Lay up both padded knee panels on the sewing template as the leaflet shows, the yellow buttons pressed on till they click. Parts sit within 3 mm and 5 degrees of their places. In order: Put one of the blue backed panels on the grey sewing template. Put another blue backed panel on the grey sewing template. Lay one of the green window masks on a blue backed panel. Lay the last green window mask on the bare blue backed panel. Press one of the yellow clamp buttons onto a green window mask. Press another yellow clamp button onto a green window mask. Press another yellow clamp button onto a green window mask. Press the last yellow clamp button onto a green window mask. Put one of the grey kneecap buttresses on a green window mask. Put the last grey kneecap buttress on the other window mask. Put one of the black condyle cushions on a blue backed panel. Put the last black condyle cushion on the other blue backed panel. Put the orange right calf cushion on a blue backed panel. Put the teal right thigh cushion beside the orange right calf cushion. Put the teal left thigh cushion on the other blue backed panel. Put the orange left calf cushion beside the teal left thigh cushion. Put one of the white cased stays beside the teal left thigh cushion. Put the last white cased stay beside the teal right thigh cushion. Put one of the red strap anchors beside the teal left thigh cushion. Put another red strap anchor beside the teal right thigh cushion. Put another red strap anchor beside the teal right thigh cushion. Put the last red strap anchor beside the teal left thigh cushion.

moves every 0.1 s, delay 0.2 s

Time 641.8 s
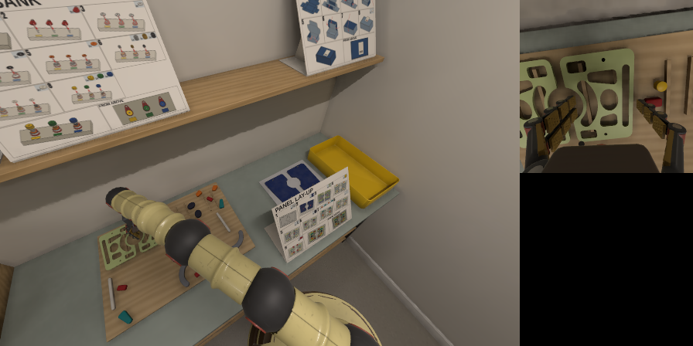C550 R372715341500600500588500547117e460616290

hold
hold
hold
hold
hold
R502498498500500501479
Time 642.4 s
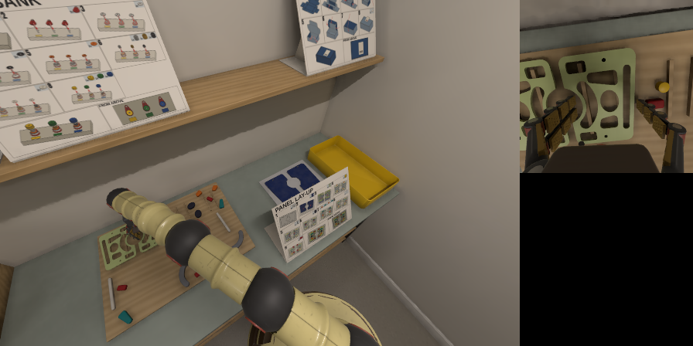C550 R372716341500600500588501547117e459617290

hold
hold
hold
hold
hold
hold
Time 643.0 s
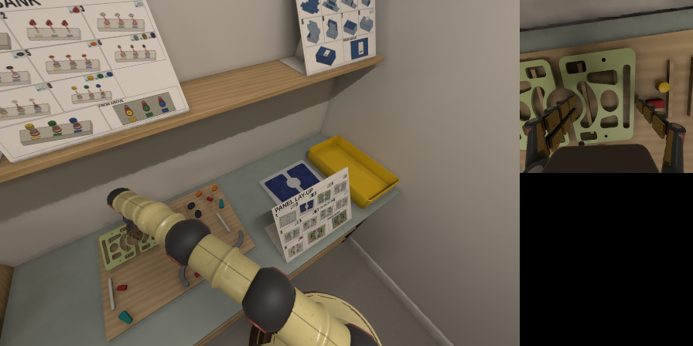C550 R372716341499600500588501547115e460616290

hold
hold
hold
R502496498
R502493498
